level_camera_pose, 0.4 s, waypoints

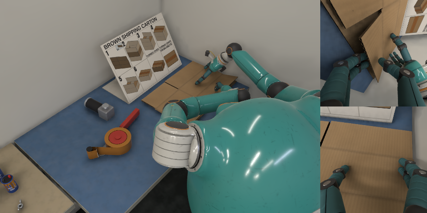R 221 937 1224, -50 82 29, 48 -1 88, 116, tips 0 -67 145, 12 65 147, -12 66 147. L 276 930 1071, -21 59 78, -30 -80 53, 20, tips 0 19 146, 12 -18 146, -12 -18 147. Base. Camera 1786, 0 69 73, 100 0 0
R555734556450582529548499588116t500500500i500500500m500500500 L569733518479559578470420553020t500500500i500500500m500500500 B500500500

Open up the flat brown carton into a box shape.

R555737556452583529548498588101t500505501i500501500m500494501 L566733520479559578470420553019t500498500m500502500
